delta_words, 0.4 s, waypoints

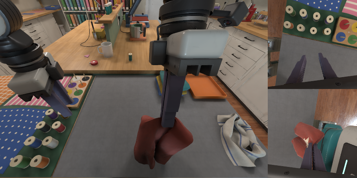R 73 206 107, 1 93 -37, 1 -37 -93, 4. L -227 286 193, 0 100 0, -36 0 93, 41. Base. Head 0 46. Camera 1257, 0 72 70, 100 0 0

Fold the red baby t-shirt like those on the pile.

R down 8 close 4 L left 1 away 1 tipaway 0 B500500500 E500501
